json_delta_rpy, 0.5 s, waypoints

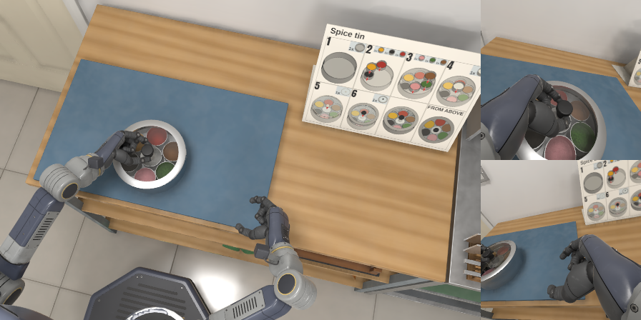R 389 -294 145, 20 74 -64, 97 -26 1, 37, tips 14 12 124, 15 82 126, 6 44 74, -10 40 66, -21 39 59. L 500 0 99, 20 -74 -64, -97 -26 0, 12, tips 14 -28 124, 15 -66 124, 6 -45 63, -9 -42 56, -22 -42 50. Base. Camera 164 -326 1212, 31 7 -95, 23 -97 0

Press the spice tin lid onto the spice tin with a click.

{"right": {"position": {"x": 0.3, "y": 0.0, "z": -0.5}, "thumb": {"thumb_x": -0.1, "thumb_y": -0.4, "thumb_z": 0.3}, "index": {"index_x": -0.5, "index_y": -0.3, "index_z": 0.0}, "middle": {"middle_x": 0.0, "middle_y": 0.0, "middle_z": 0.1}, "little": {"little_x": 0.4, "little_y": 0.5, "little_z": -0.3}}, "left": {"position": {"x": -0.4, "y": 1.5, "z": 12.7}, "rotation": {"roll": 0.1, "pitch": 0.1, "yaw": -0.1}, "grip": 0.30, "thumb": {"thumb_x": 1.2, "thumb_y": 11.9, "thumb_z": 1.0}, "index": {"index_x": 0.0, "index_y": -9.9, "index_z": 0.3}, "middle": {"middle_x": 0.0, "middle_y": 1.3, "middle_z": 9.9}, "ring": {"ring_x": 0.0, "ring_y": 2.1, "ring_z": 6.0}, "little": {"little_x": 1.0, "little_y": 2.0, "little_z": 5.0}}, "base": {"forward": 0.0, "left": -0.1, "turn_left": 0.0}}
